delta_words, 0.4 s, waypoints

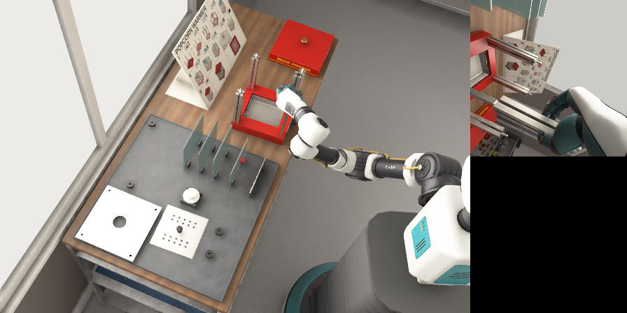R 292 1268 1021, 31 31 90, -95 0 32, 20, tips 15 28 124, 23 63 126, 6 63 125, -10 43 56, -22 42 51. Base. Camera 1583, 7 86 51, 100 -8 0

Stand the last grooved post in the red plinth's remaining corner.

R down 9 close 15t502526491i498486495m500489495r500499501l500500500 B500500500
